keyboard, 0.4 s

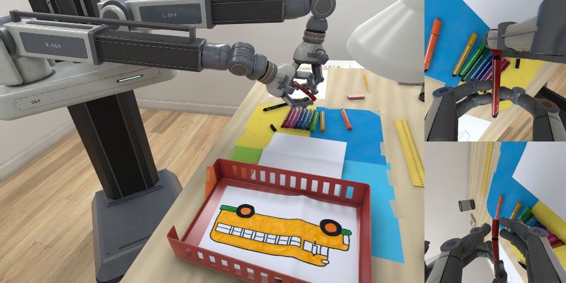R 243 375 767, 80 58 15, -57 81 -11, 14, tips 0 -16 145, 12 15 146, -12 15 146. L 232 386 837, -21 98 -5, -96 -22 -19, 6, tips 0 12 129, 12 -11 130, -12 -10 130. Camera 496, -7 55 84, 99 12 0

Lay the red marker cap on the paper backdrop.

R> d2 f1 z2 L> x6
